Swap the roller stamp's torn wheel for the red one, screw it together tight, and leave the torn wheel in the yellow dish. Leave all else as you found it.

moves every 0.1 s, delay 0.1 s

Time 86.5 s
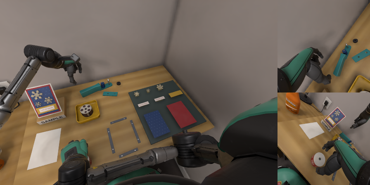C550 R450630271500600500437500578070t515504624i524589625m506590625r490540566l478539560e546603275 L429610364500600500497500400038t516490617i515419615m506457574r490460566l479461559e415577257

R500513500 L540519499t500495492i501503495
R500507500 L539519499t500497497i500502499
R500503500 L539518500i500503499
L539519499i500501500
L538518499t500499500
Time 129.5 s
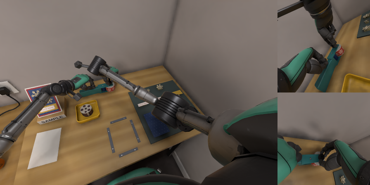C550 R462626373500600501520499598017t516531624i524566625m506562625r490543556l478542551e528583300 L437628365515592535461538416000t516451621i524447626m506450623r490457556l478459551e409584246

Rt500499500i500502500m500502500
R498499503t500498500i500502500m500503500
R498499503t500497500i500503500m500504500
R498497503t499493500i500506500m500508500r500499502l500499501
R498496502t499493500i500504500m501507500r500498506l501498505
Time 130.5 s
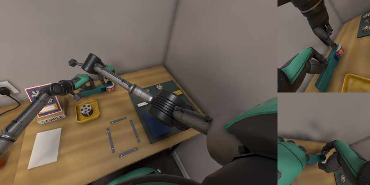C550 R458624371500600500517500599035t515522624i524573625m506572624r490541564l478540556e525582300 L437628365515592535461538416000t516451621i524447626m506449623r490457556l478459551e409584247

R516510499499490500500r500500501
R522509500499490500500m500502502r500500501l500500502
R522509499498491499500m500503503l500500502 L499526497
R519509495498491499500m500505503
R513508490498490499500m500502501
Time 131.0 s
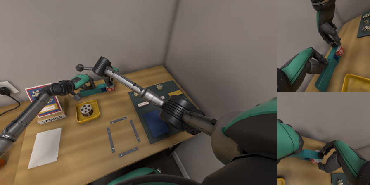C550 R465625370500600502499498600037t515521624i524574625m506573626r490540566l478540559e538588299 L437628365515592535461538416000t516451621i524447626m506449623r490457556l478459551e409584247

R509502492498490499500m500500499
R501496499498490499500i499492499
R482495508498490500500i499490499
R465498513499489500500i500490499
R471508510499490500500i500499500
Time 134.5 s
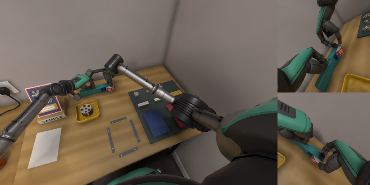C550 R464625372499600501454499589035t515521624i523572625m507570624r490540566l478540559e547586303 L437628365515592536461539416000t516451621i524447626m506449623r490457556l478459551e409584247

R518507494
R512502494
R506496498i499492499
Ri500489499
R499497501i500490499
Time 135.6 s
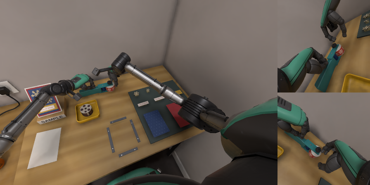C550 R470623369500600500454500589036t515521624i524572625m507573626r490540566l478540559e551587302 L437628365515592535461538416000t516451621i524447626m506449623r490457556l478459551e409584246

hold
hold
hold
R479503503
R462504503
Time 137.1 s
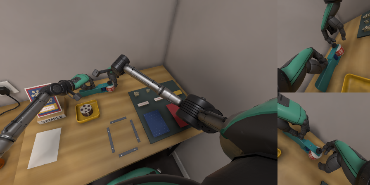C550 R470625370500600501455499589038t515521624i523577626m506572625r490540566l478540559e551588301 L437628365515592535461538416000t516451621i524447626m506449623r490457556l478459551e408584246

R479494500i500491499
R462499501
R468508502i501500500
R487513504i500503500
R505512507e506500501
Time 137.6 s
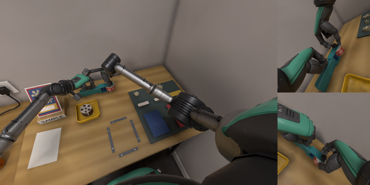C550 R460625370500600501454499589034t515521624i524570625m506570624r490540566l478540559e542586302 L437628365515592535461539416000t516451621i524447626m506449623r490457556l478459551e409584247

R514510508i500502500m501503501
R520510511
R521509509m500504502
R520509503m499505503
R517507495
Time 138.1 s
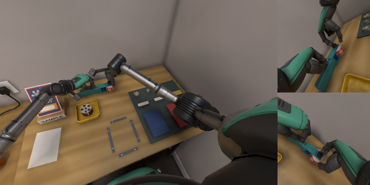C550 R467625372499600501454498589037t515521624i524574625m507573626r490540566l478540559e548586303 L437628365515592535461539416000t516451621i524447626m506449623r490457556l478459551e409584247

R512502494m500499500
R503497497
R481496500i499490499
R463499501i500490499
R468507502i500497500
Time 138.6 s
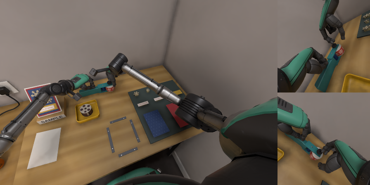C550 R463623369500600500454500589035t515521624i523571625m506572626r490540566l478540559e545586303 L437628365515592535461538416000t516451621i524447626m506449623r490457556l478459551e408584246

R487513503i500501500
R506512507
R514510508i500502500m500502501
R520510511
R521509509m500503502
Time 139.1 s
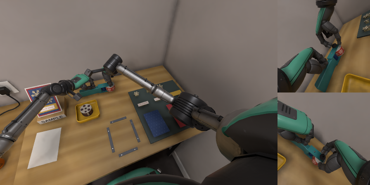C550 R463625371500600501454499589034t515521624i523572625m507570624r490540566l478540559e545586303 L437628365515592536461539416000t516451621i524447626m506449623r490457556l478459551e409584247

R521509502m499505502
R518507495m500502501
R512502494
R503497498i499493500m500499500
R481497501i499490499
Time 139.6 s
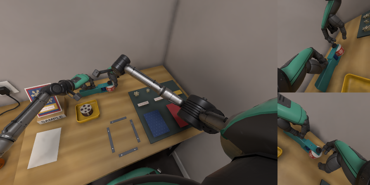C550 R470624370500600501455499589040t515521624i523579626m506573626r490540566l478540559e551588301 L437628365515592535461538416000t516451621i524447626m506449623r490457556l478459551e408584246

R463499501i500489499
R469507502i500498499
R487513503i500501500
R505512506i500503500
R514508509e513500501
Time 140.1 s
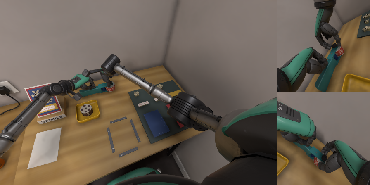C550 R460625370500600501454499589036t515521624i523572625m506573625r490540566l478540559e542586302 L437628365515592535461539416000t516451621i524447626m506449623r490457556l478459551e409584247

R520508511
R521507510
R519505502
R517503494i500495500
R510498493
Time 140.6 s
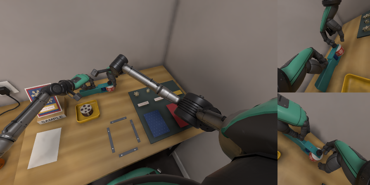C550 R469626371500600501454499589040t515521624i524580626m506573626r490540566l478540559e550587302 L437628365515592535461538416000t516451621i524447626m506449623r490457556l478459551e409584246

R501493497i500490500
R479494500i500490499
R462499501i500492499
R468508502i500499500
R487513503i500503500
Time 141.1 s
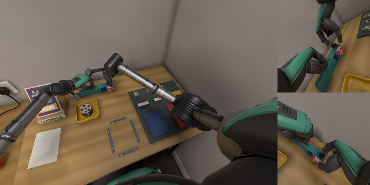C550 R460624369500600500454500589034t515521624i524569625m506573626r490540566l478540559e542585303 L437628365515592535461539416000t516451621i524447626m506449623r490457556l478459551e409584247

R506512506
R514507509
R519505511i500501500
R519504509m500496499
R519504502
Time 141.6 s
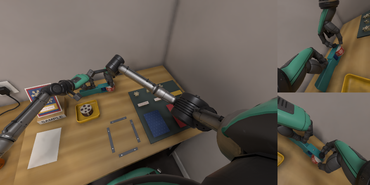C550 R466626372500600501454499589038t515521624i525576626m506573626r490540566l478540559e546586302 L437628365515592535461539416000t516451621i524447626m506449623r490457556l478459551e409584246

R517503495
R511497494i499492499m500501500
R504493497i499489499m500501500
R499493500i499490499
Ri500492499
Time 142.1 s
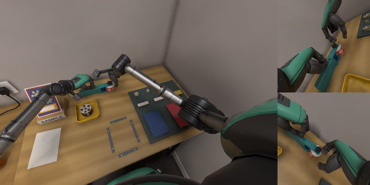C550 R470624370500600500454500589036t515521624i523571625m506573625r490540566l478540559e551587301 L437628365515592535461538416000t516451621i524447626m506449623r490457556l478459551e409584246

Ri501500500
Ri501503500
Ri500504501
R488503503
R469503503
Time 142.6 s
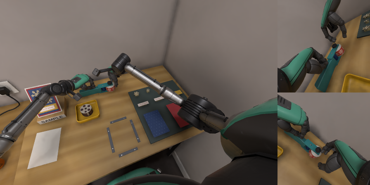C550 R469624370500600500454500589036t515521624i524572626m506573625r490540566l478540559e550587302 L437628365515592535461538416000t516451621i524447626m506449623r490457556l478459551e409584246

R463506502500498500500
R478511502500494500500
R498513504500491500500
R511509509500490500500e515498504
R517506513500490500500
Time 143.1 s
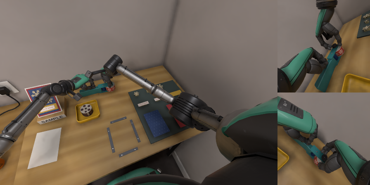C550 R461626370500600501445499584037t515521624i523572626m507575625r490540566l478540559e545586303 L437628365515592535461538416000t516451621i524447626m506449623r490457556l478459551e409584247

R519504515499490500500m499497500
R519503510499490500500
R520503504499491499500m500499500
R516500499500490499500i499494499
R508494500499490500500
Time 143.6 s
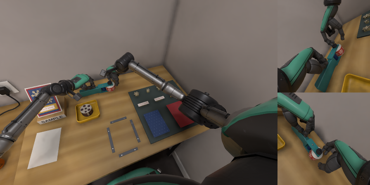C550 R471626373500600501432499573039t515521624i523578626m506572625r490540566l478540559e553584304 L437628365515592535461538416000t516451621i524447626m506449623r490457556l478459551e409584246

R492493498499490500500i500491498
R472496493499490500500i501493498
R467504491500489499500i501499500
R480511495500490499500i500502501
R497513505500490500500i500503501
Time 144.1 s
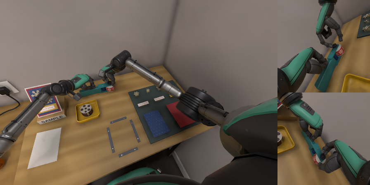C550 R462625369501600501420500560035t515521624i524571625m506572625r490540566l478540559e549583306 L437628365515592535461539416000t516451621i524447626m506449623r490457556l478459551e409584247

R507509513499490501500
R512507519499490500500i500501500
R513505521499491499500
R514503518500491499500
R518503511500490499500
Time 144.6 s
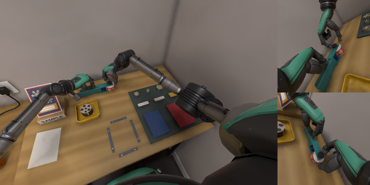C550 R467627375500600501411500545038t515521624i524576626m506573625r490540566l478540559e548579308 L437628365515592535461539416000t516451621i524447626m506449623r490457556l478459551e409584246

R517500507500490500500i499495500
R511495505499490500500i499492499
R494494501499492499500i499488499
R474498494i500488498
R468501492499492499500i500498500
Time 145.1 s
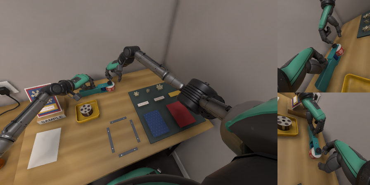C550 R466624375500600501405500532035t515521624i523570625m506573625r490540566l478540559e547577310 L437628365515592535461538416000t516451621i524447626m506449623r490457556l478459551e408584246

R481502497499483500500i500502500
R495502502500474500500i500504501
R500503504500470500500
R499505503500476500500
R498509503500487500500
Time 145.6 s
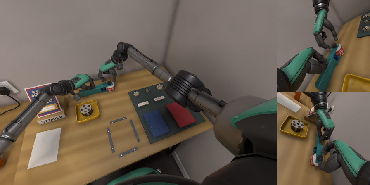C550 R462624374500600500400500494036t515521624i523573626m506573625r490540566l478540559e535569313 L437628365515592535461538416000t516451621i524447626m506449623r490457556l478459551e409584246

R499511503
R499509503
R499507503
hold
hold
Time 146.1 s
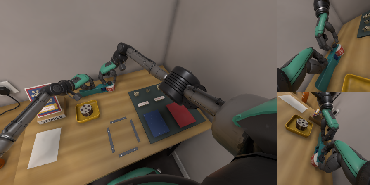C550 R462627374500600501400500490036t515521624i523573626m506573625r490540566l478540559e533568313 L437628365515592535461538416000t516451621i524447626m506449623r490457556l478459551e409584246

hold
R499504503t500505500i500494500m500495500
hold
R499504503i500494500m500495500
Rt500504500i500494500m500495500
Rt500503500i500494500m500495500
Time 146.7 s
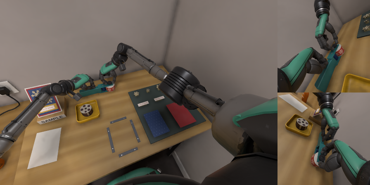C550 R462627374500600501400500490025t515526624i524566626m506567625r490540566l478540559e533568313 L437628365515592535461538416000t516451621i524447626m506449623r490457556l478459551e409584246

Rt500504500i500494500m500495500
Rt500501500i500499500m500495500
Ri500497499m500499500
R499503503t501513496i499491497m500494497r500500498
Rt502526491i498485495m499489494r500500497l501500498
Rt504535485i497481493m499484492
Rt504533486r500500497l501500497
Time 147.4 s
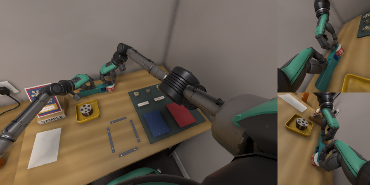C550 R462627374500600501400500490017t515529624i524561626m506562625r490540564l479540558e533568313 L437628365515592535461538416000t516451621i524447626m506449623r490457556l478459551e409584246

Rt505533486i496481493m499484493r500500497
Rt505530488i496482493m499486494l500500498
Rt504523492i497486495m499489496r500500497l500500498
R499503503499504500500t505525491i497485495m500489495l500500498
R499502503499512500500t505524491i497486495r500501497l500501498
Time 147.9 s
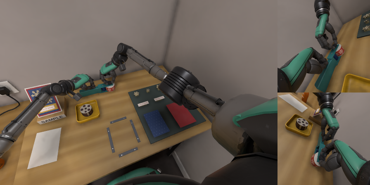C550 R462627374500600501400500491016t514530624i524561626m506561625r490540560l479540555e533569313 L437628365515592535461538416000t516451621i524447626m506449623r490457556l478459551e409584246

R499502502499518500500r500501497l500501498
R498502502500521500500m499489495l500501498
R498502503500521500500
R498502503499521500500t504526491i498485495m499488495r500501499l500501499
R499502503499521500500t504524492i498487495l500501499
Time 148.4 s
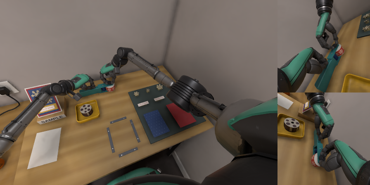C550 R462627373500600501402500522017t515530624i523561626m506562625r490541557l478541552e542577310 L437628365515592535461538416000t516451621i524447626m506449623r490457556l478459551e409584246

R499502503500521500500e512506497
R499502504500520500500r499501499
R499502504499520500500t506526490m500487494
R499502504499521500500t506529489i498486495m499485493
R499502504499521500500t507532486i497484494m499484492r500501500
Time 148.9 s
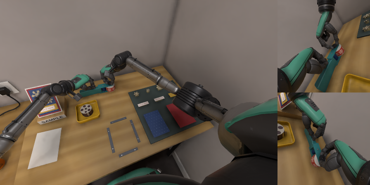C550 R462628373500600500416500554016t513530624i524559625m507562625r490542556l478542551e546580308 L437628365515592535461538416000t516451621i524447626m506449623r490457556l478459551e409584247

R499502504499518500500t508534485i497484493m499483491
R499502504500513500500
R500502504500509500500
R500502503499508499500
R500502504499507499500
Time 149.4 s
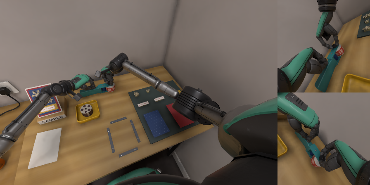C550 R462628373499600501432499573015t513530624i524559625m507563625r490543556l478542551e546582306 L437628365515592535461539416000t516451621i524447626m506449623r490457556l478459551e409584247

R499502504499507500500
R500502504500507500500
R500502504499507500500
R500502504499507499500t510533485i497485494m498481491
R500502504499508499500
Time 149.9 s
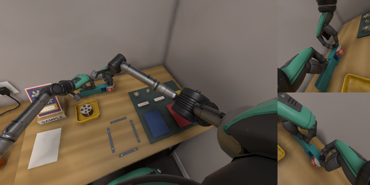C550 R461628373500600500441499581015t512530624i524558625m507563625r490543556l478542551e544583305 L437628365515592535461539416000t516451621i524447626m506449623r490457556l478459551e409584247

R500502504500508500500
R500502503500507500500
R499502503499499500500
Rt511533485
hold
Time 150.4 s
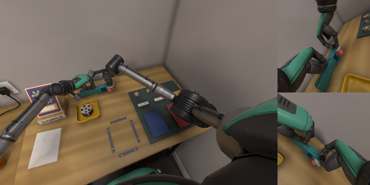C550 R461628373500600501446499584015t514531624i524558625m507563625r490543556l478542551e544584305 L437628365515592535461539416000t516451621i524447626m506449623r490457556l478459551e409584247

hold
hold
R500502503499505499500
R500502504499510499500
R500502504499513499500
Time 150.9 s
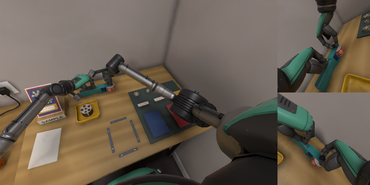C550 R461628373500600500450500587015t516531624i524558625m507563625r490543556l478542551e543584304 L437628365515592535461538416000t516451621i524447626m506449623r490457556l478459551e409584247

R500502503500513500500
R500502503500509500500
hold
hold
R500502504499505499500
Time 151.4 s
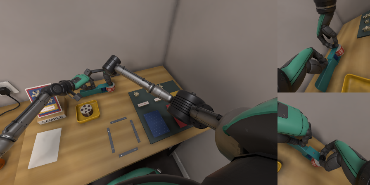C550 R461628373500600500460500592015t516531624i524558625m507563625r490543556l478542551e541584304 L437628365515592535461538416000t516451621i524447626m506449623r490457556l478459551e409584247

R500502504499509500500
R500502504499511500500
R500502503500510500500
R500502503500507499500
Rm498480490
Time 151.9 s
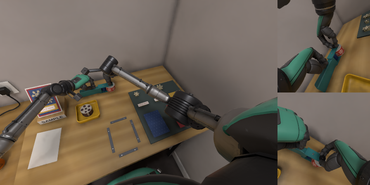C550 R461628373500600501473499596015t515531624i524558625m507564626r490543556l478542551e539584303 L437628365515592535461539416000t516451621i524447626m506449623r490457556l478459551e409584247

hold
hold
R501500503499499500500t505517494i498493497m498489495
R500500503499497500500t499500500i499500500m499500500
R500500504499496500500t500499500i500501500m499501500
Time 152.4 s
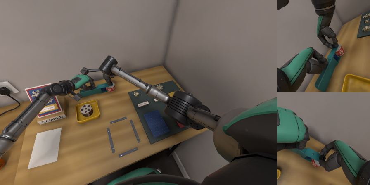C550 R462628373500600500472500596017t515530624i524559625m509564626r490543556l478542551e539584303 L437628365515592535461538416000t516451621i524447626m506449623r490457556l478459551e409584246

Rt500498500i500501500m499501500
R500502503t501499500i500501500m500502500
R499503502500499499500t500498500i500502500m500502500
R499503502t500493500i500510500m500507500r500498503l501498502 L499523497
R499502503t500488500i501518499m499512499r500497504l500499502 L499518497
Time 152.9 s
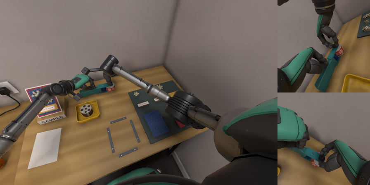C550 R462627374501600500469500595025t515526624i525564626m508568626r490543557l478542551e539584303 L437628365515592535461538416000t516451621i524447626m506449623r490457556l478459551e409584247

R499500503499500500500i499516499r500498507l501498506 L499508497t501493497
R499496502t500494500i499508500m499506500l500500504 L499497497
R499488501r500500504l500499503 L500485498
R500481499r500500502l500500502 L500474499
R500481498r500500502 L500473499
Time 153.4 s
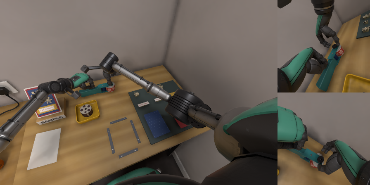C550 R462623373501600500469501595047t515516624i524578625m507578626r490540564l478540557e540583303 L438623363515594532461535415000t516453622i524448626m506451624r490457556l478459551e407582244

R501486499r500500502l501500502 L500482499
L501492500
R500498501
Rl500499501
Lt500494498i498509497m499505498r500499499l500499499
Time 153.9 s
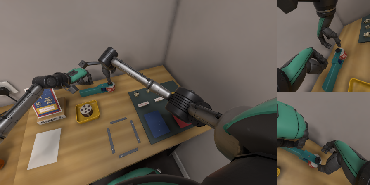C550 R462619373501600500469501595047t515516624i524578625m507578626r490540566l479539559e540582303 L437618363514594532461535415000t516453622i524448626m506451624r490457556l478459551e406581245

Lt499503500i500504498m499500500r500499498
Lt499504501i500503499r500500501l501500501
Lt499504500m500499500r500501503l501501503
R500499498 Lr500501504
R501498497 Lr500501503l501501503
Lr500501502
